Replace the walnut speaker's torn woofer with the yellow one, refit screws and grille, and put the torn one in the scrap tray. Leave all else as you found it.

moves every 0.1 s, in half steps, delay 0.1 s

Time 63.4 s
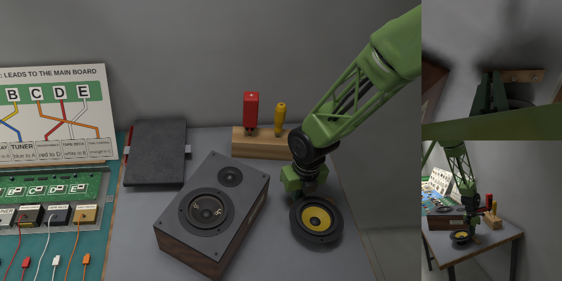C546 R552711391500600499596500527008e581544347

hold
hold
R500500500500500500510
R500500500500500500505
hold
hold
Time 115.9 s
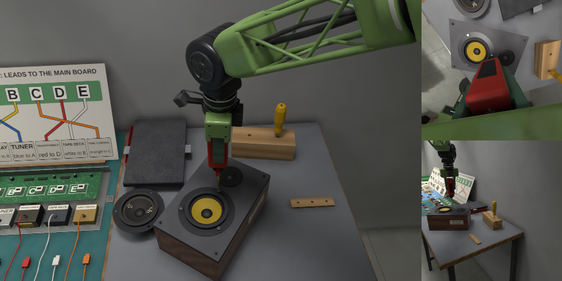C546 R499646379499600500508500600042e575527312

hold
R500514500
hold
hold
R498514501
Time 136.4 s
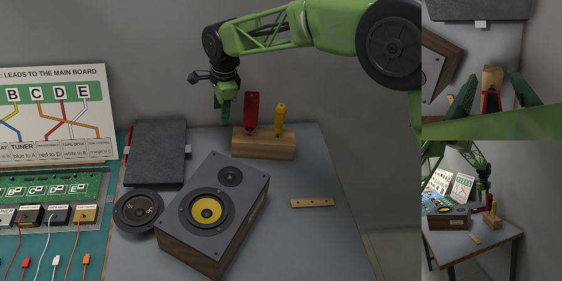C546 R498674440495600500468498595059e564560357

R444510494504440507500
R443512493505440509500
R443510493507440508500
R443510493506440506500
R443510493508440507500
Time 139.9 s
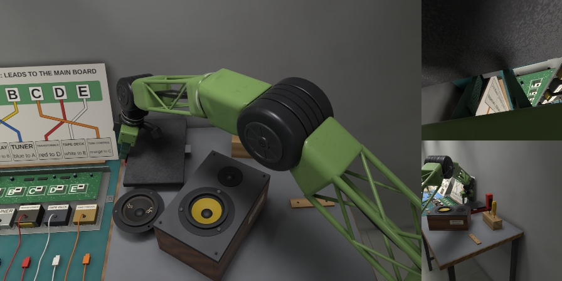C546 R424703432466594499503500400044e526603359

hold
R500500500500500500460
R500500500500500500460
R500500500500500500460
hold
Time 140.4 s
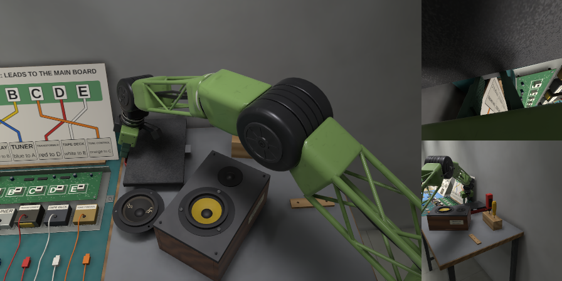C546 R424703432466594499503500400032e526603359

hold
hold
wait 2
R500472500
R500440500500504500500
R507412496500510500500
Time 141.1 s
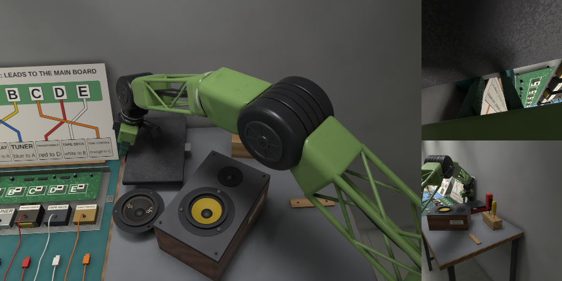C546 R424699432465594499502500400031e526602358

R513404490501516497500
R530408476500520496500
R544418459500522496500
R558436447499522498500
R566456438499522498500
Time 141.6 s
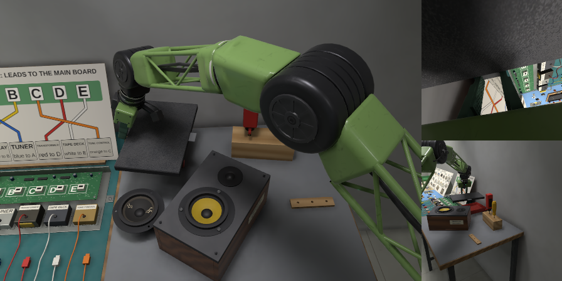C546 R432675425467594506484500401031e533582350

R573474434499520498500
R576484430499520498500
R577492429499518498500
R577498429501516497500
R576500430499516498500
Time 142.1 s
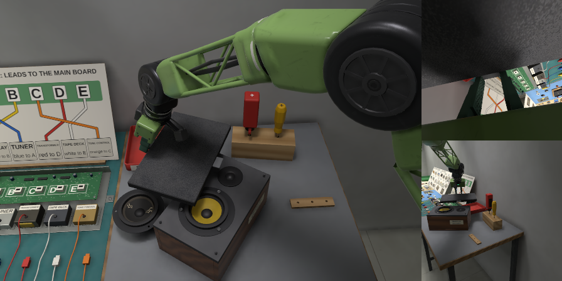C546 R452670406468594512466500406031e547555334

R576500430499518498500
R575504433499518498500
R568512437499516498500
R540528461499510498500
R514538488499504498500
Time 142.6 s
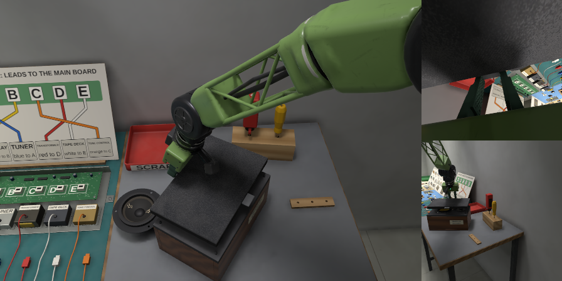C546 R472672388470594518451501413031e559539321

R501530502
R500508500
hold
hold
R500514500499502498500
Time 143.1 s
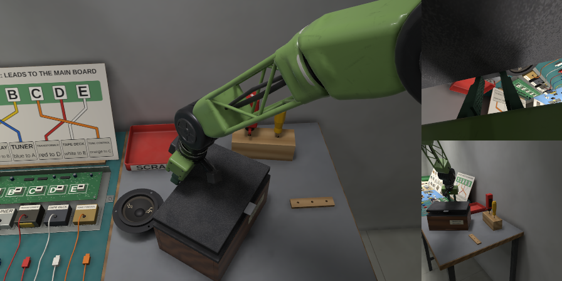C546 R472677388471594518450501413031e557540322

R500526500
R498528501
R500516500
hold
hold
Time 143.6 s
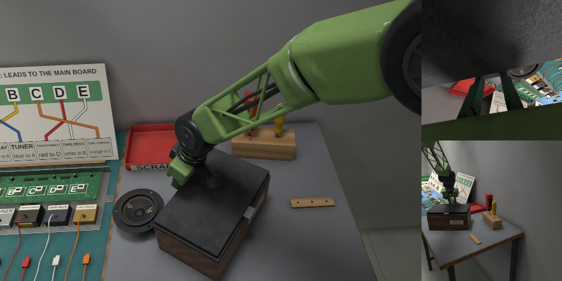C546 R472682388471594517450501414031e555543323

hold
R500500500500500500500
hold
hold
hold
R500500500
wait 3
R500500500500500500513
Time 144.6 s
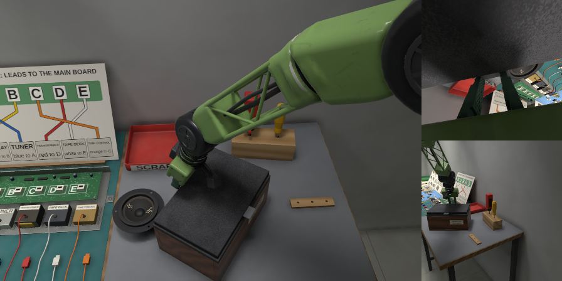C546 R472682388471594518450501413031e555542323

hold
hold
hold
hold
R497488502
R493470504497502499500
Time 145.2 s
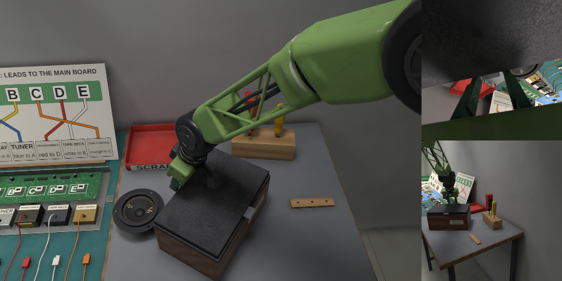C546 R472682388471594518450501413044e555542323

R505456497
R524454486500500500500
R549464473
R566484463
R574498456
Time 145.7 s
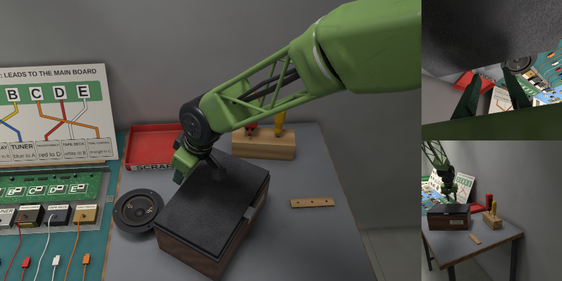C546 R477672385471594517449500414044e562536318

R573504455
R553514468
R526528485
R508532498
R502520499
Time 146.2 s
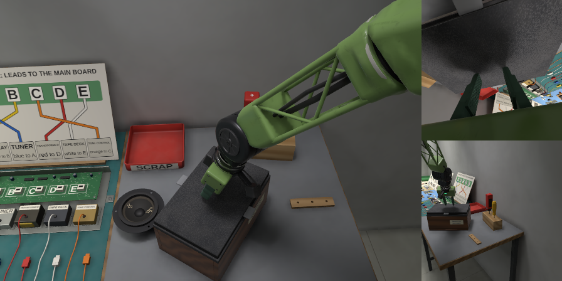C546 R493675376471594517449500414044e570530314

R500512500
R498514501
R500516500
R498520501
hold
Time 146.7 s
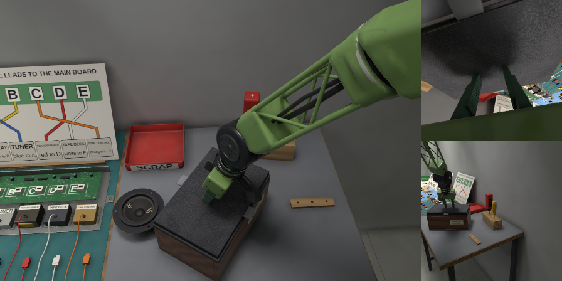C546 R493677375471594517449500414044e569531315

R498520501
hold
hold
R498492501
R495468503499500498493
R468458509497500495496
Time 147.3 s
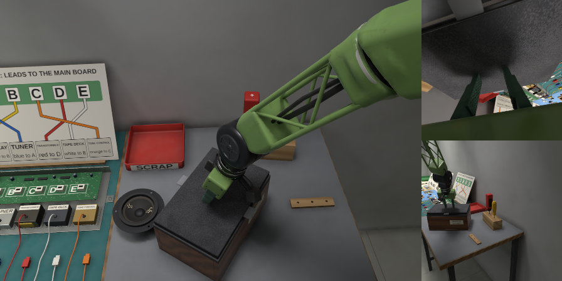C546 R493677376471594517449500414044e569531315

R436472517494502490491
R415500524492502486500
R411512525490502487489
R410520527490502487500
R409526526491502484493
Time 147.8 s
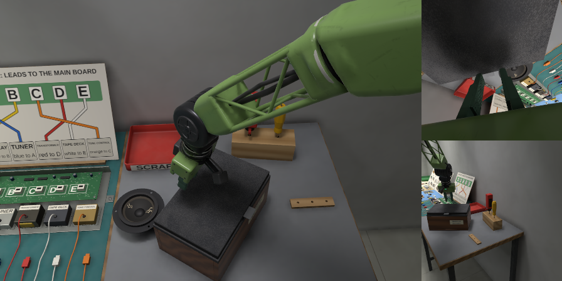C546 R476672380480597511448500414029e559538318

R412534524491502484500
R420544522491502484495
R441562517491502484500
R464578509490502487500
R484570504493502492500
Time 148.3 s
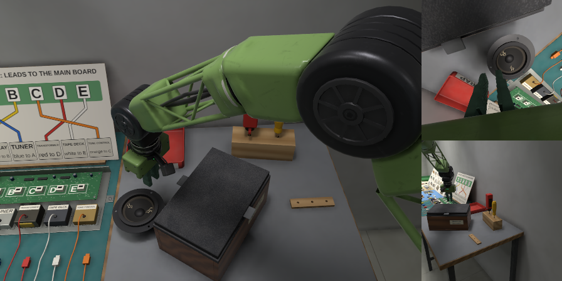C546 R454683387496600503446500416017e536560328

R497550502
R502526499
hold
hold
hold
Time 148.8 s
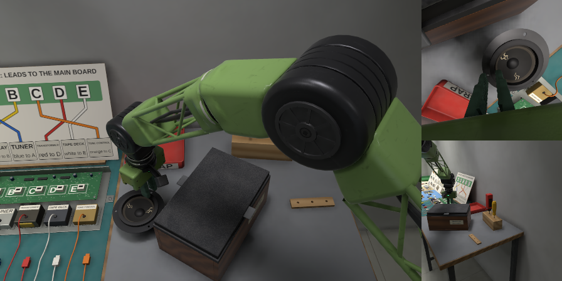C546 R452695387500600500446500416017e531568331

R497518499
R497534499501500497500
R499530498
R499512498
R500504500
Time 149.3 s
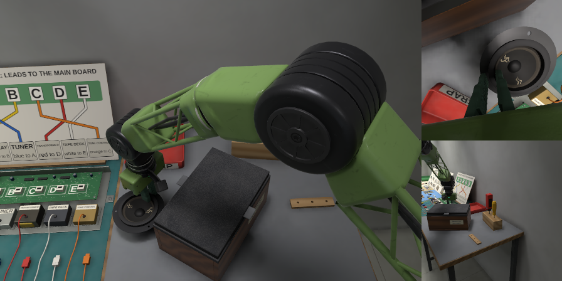C546 R452700387501600500446500416017e529571332

R500508500
hold
hold
R500506500500500500483
hold
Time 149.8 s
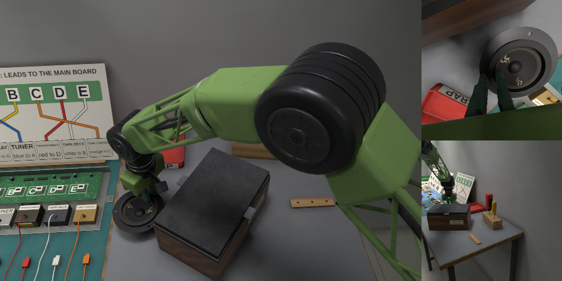C546 R452701387501600500446501416017e528571332

hold
hold
hold
hold
R500476500
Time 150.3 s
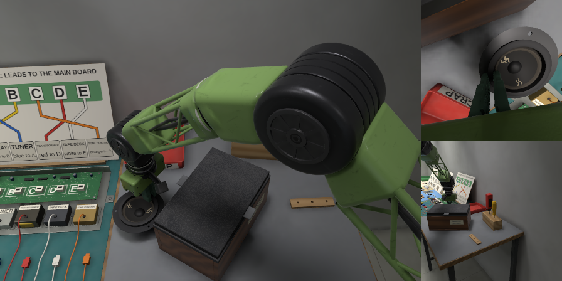C546 R452701387500600500446500416010e528571332

R501446502500502500500
R501414511498504501500
R501402527498506501500
R504410548498508501500
R505426566499508503500
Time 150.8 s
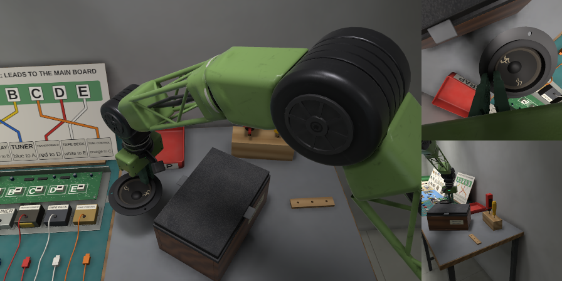C546 R452683391501600500443501418009e533565331

R505446582499508503500
R505462591500508500500
R505480598500508500500
R505490600500506500500
R508496601499506503500
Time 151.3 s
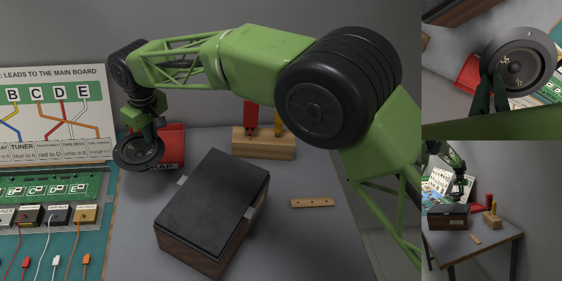C546 R454672416501600500437501423009e536571342

R508502601499506503500
R505508600500506500500
R505516596500506500500
R505536587501508502500
R506554572501508502500
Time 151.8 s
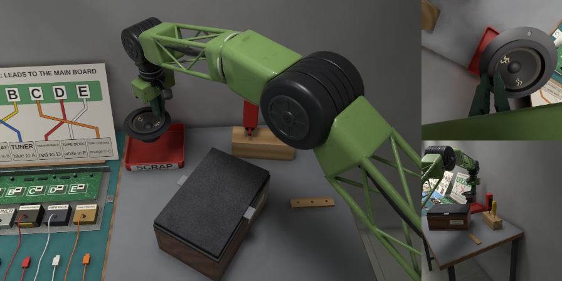C546 R456675443501600500432501427009e535591360

R502574540
R501584511498502501500
R498570497
R498552497
R501522497
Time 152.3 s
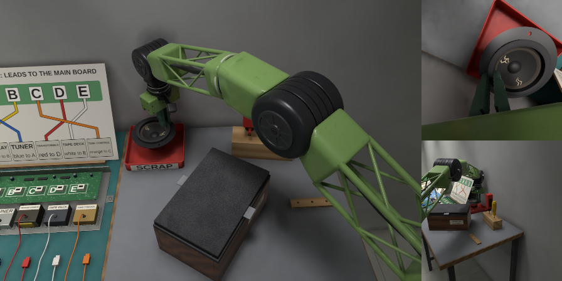C546 R456695451501600500430501429009e533606368

hold
hold
hold
hold
R499496498499500503500
R497504499
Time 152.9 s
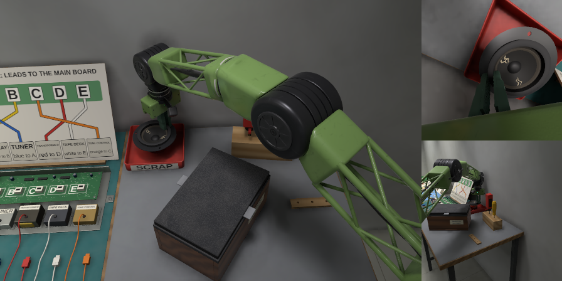C546 R457697451501600500430501429009e533607368

R497514499497502504500
R497516499
R501506497
R501500497500500500510
R499500498500500500507
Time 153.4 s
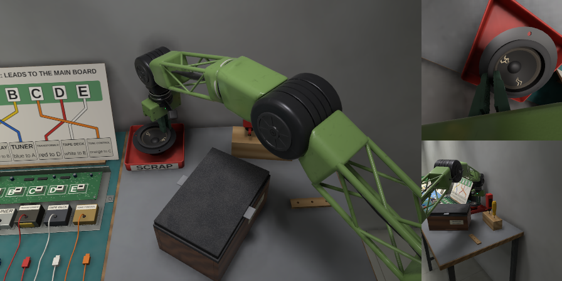C546 R456700450500600499429499430009e533608369

hold
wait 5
R500504500
hold
hold
R500476500
